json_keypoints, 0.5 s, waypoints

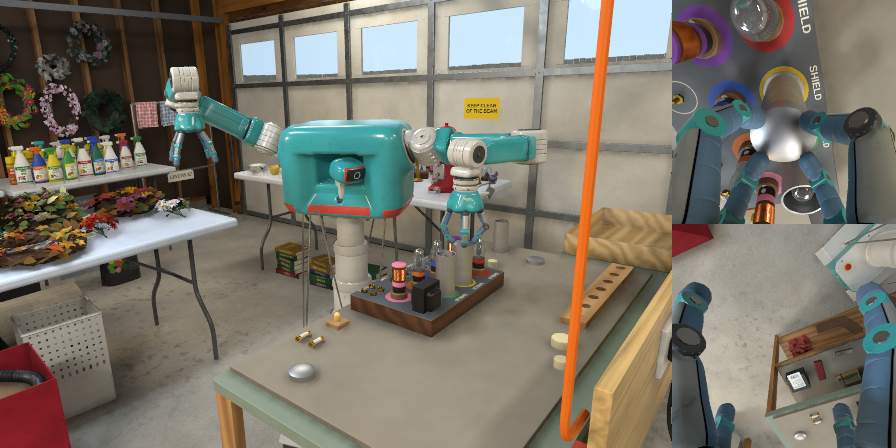R 438 -308 364, 0 0 -100, 0 100 0, 126, tips 0 -73 123, 72 0 123, 0 72 123, -72 0 123. L 401 441 169, 0 0 -100, -17 99 0, 37, tips 0 24 121, 27 0 122, 0 -26 122, -26 0 122. Base. Camera 1596 577 546, -90 -36 -27, -36 93 -4
{"right": {"points": [437.6, -307.7, 483.9, 437.3, -381.1, 364.1, 437.7, -235.0, 363.7], "thumb": [0.0, -72.6, 123.2], "index": [72.4, 0.0, 123.3], "middle": [0.0, 72.4, 123.3], "ring": [-72.4, 0.0, 123.3]}, "left": {"points": [401.6, 441.2, 289.4, 396.2, 468.8, 169.3, 405.8, 412.4, 169.5], "thumb": [0.0, 24.3, 121.0], "index": [27.2, 0.0, 122.3], "middle": [0.0, -26.4, 122.2], "ring": [-26.3, 0.0, 121.8]}, "base": [0.0, 0.0, 0.000]}

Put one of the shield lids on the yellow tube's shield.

{"right": {"points": [437.7, -307.3, 483.8, 437.3, -380.8, 364.1, 437.7, -234.7, 363.6], "thumb": [0.0, -72.5, 123.2], "index": [72.3, 0.0, 123.3], "ring": [-72.3, 0.0, 123.3]}, "left": {"points": [401.7, 441.3, 278.5, 396.4, 461.5, 158.5, 403.6, 419.8, 158.6], "thumb": [0.0, 3.3, 110.0], "index": [-8.8, 0.0, 100.0], "middle": [0.0, 7.6, 101.2], "ring": [7.6, 0.0, 101.8]}}
